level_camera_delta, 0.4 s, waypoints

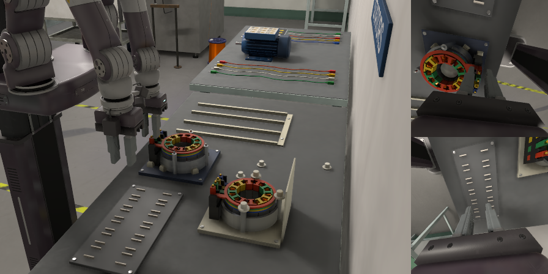R -191 498 866, 0 100 0, 96 0 -30, 30. L -166 579 1158, 0 100 0, -95 0 31, 26. Base. Camera 687, 0 46 89, 100 1 0

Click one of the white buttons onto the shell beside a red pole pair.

R500500500 L500475499500500500500 B500500500
